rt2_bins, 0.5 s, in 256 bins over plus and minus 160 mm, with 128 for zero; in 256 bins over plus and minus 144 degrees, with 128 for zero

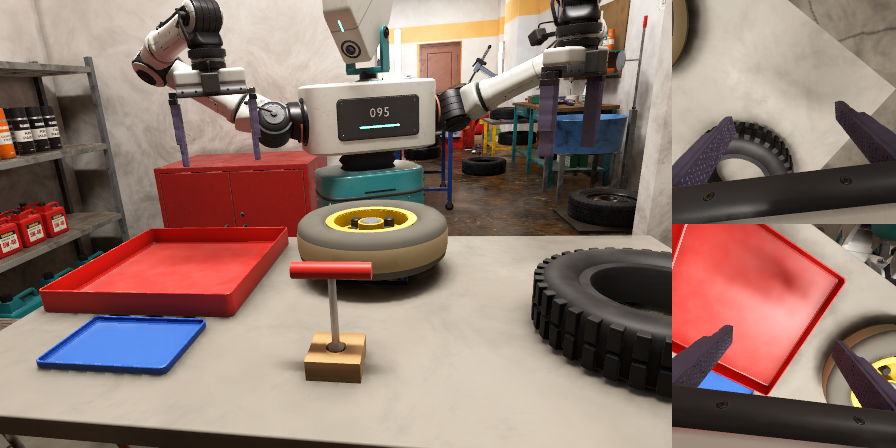R 243 -368 1085, 1 1 -100, 1 100 1, 128. L 470 250 1078, 0 0 -100, -34 94 0, 128. Base. Camera 1153 -347 1197, -93 21 -29, 24 97 -6

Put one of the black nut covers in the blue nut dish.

0 127 128 130 132 126 125 0 128 128 128 128 128 128 0 128 128 128
